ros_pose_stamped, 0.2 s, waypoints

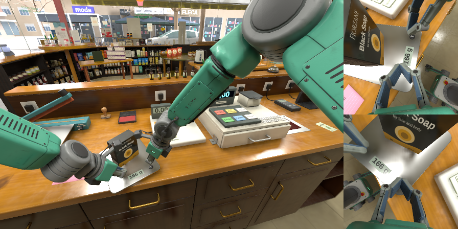R 542 -59 -9, 26 29 -92, 75 -66 0, 0. L 512 47 -1, 37 -44 -81, -75 -66 1, 0. Base. Camera 131 -25 442, 83 -25 -51, -29 -96 0
right_pose: {position: {x: 0.5422, y: -0.0585, z: -0.0094}, orientation: {x: -0.894, y: -0.403, z: -0.179, w: 0.081}}
right_gripper: {position: 0.0000}
left_pose: {position: {x: 0.5123, y: 0.0470, z: -0.0007}, orientation: {x: 0.867, y: -0.394, z: 0.275, w: 0.130}}
left_gripper: {position: 0.0000}
base: {forward: 0.0000, left: 0.0000, turn_left: 0.000}

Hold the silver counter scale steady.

right_pose: {position: {x: 0.5421, y: -0.0592, z: -0.0178}, orientation: {x: -0.894, y: -0.403, z: -0.180, w: 0.081}}
left_pose: {position: {x: 0.5066, y: 0.0385, z: -0.0162}, orientation: {x: 0.889, y: -0.394, z: 0.213, w: 0.098}}
left_gripper: {position: 0.0010}
base: {forward: -0.0002, left: 0.0000, turn_left: 0.000}
